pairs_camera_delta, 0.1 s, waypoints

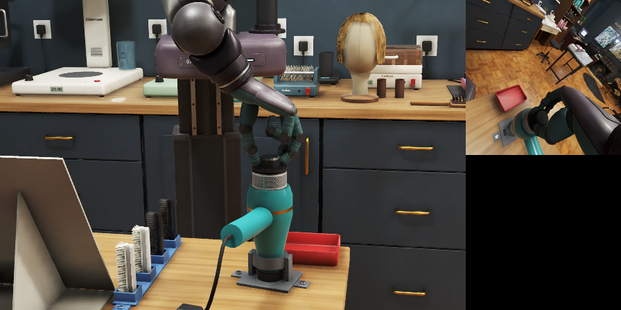R 58 2 1124, 2 97 24, 96 -8 26, 26, tips 15 26 124, 23 66 125, 6 67 125, -10 43 56, -22 41 51. Base. Camera 497, -2 -97 -25

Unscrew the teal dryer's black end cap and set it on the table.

position x=+1 y=-3 z=-3 rotation rx=-0.6 ry=-49.9 rz=-12.8 grip=-14 thumb thumb_x=+0 thumb_y=+20 thumb_z=-6 index index_x=-1 index_y=-7 index_z=-2 middle middle_x=+1 middle_y=-7 middle_z=-2 ring ring_x=+0 ring_y=-1 ring_z=+0 little little_x=+1 little_y=-1 little_z=+1 | base forward=+0 left=+0 turn_left=+0.0
